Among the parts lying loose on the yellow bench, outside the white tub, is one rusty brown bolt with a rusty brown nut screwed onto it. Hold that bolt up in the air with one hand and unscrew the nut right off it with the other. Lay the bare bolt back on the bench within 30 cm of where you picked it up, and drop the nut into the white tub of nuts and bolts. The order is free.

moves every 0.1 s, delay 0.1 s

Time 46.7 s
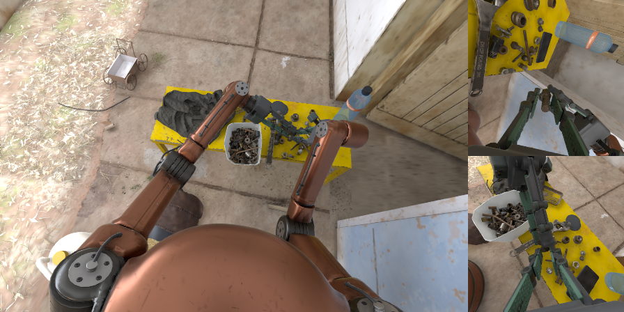C568 R565704353469585542548476585020e552694259 L556703358583543466548412506031e455671304

hold
L500499500500500500486
hold
hold
hold
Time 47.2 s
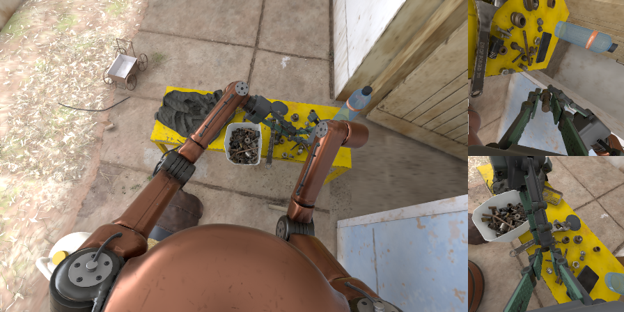C568 R565704353469585542548476585020e552694259 L556703358583543466548412506021e455671304

hold
hold
L500499500489494505500
L500499500470485513500
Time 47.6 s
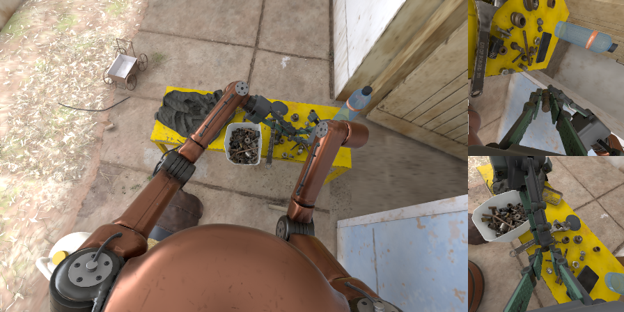C568 R565704353469585542548476585020e552694259 L556703358583543466548413508021e455671304

L500499500451475521500
L500499500439468526500
L500499500434465528500e499501500
L499499500432464529500
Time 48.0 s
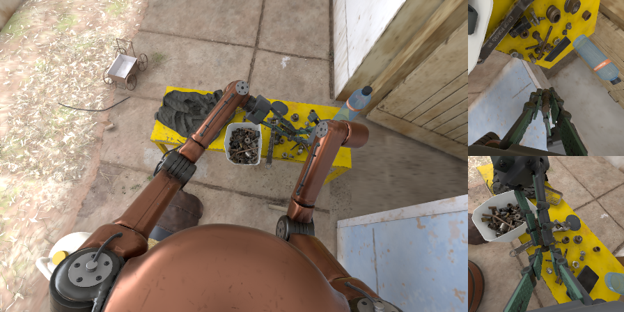C568 R565704353468585542547476585020e552694259 L556703358583543465555446564021e455671304

L499499500431464529500
L499499500431464529500
L500499500431464529500
L500499500431464529500
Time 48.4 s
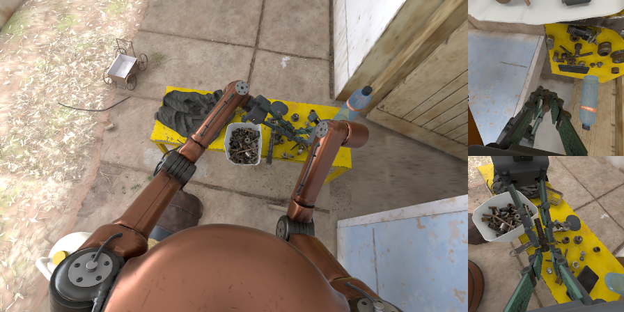C568 R565704353468585542547476585020e552694259 L556703358583543465529520594021e456671304

L500499500432464529500
L500500500432464529500
L500500500432464529500
R500500499500500500500 L500500500431463529500
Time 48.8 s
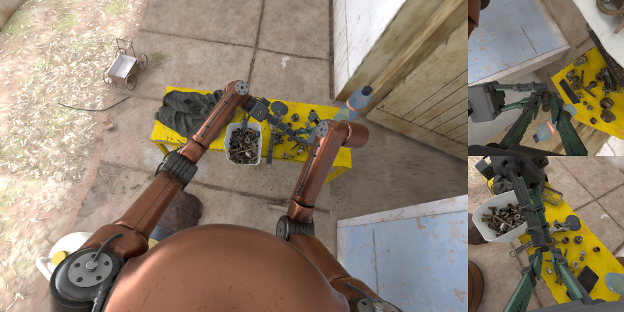C568 R565704353468585542547476585020e552694259 L556703358583543465482580557021e457671303

L500499500431463529500
L500499500431464529500
L500499500432464529500
L500499500431464529500
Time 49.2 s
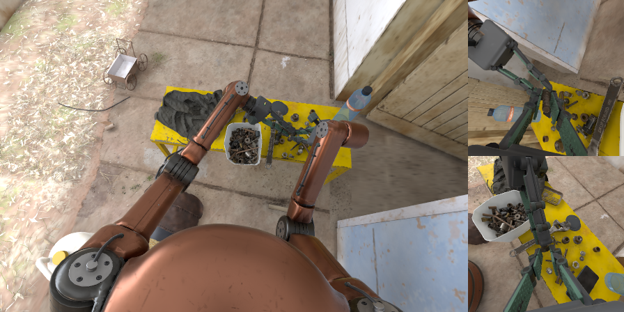C568 R565704353468585542547476585020e552694259 L556703358583543465448583479021e458672302

L500499500432464529500
L500499500431464529500
L500499500432464529500e502501498
L500499500431464529500
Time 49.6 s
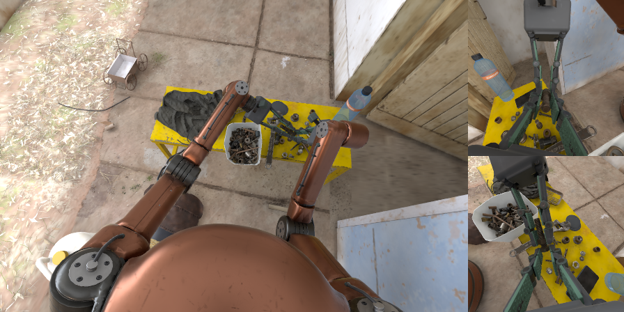C568 R565704353468585542547476585020e552694259 L556703358583543465452527417021e459672301

L499499500432464529500
L499500500431463530500
L500500500442469525500
R500499500 L500500500461479517500
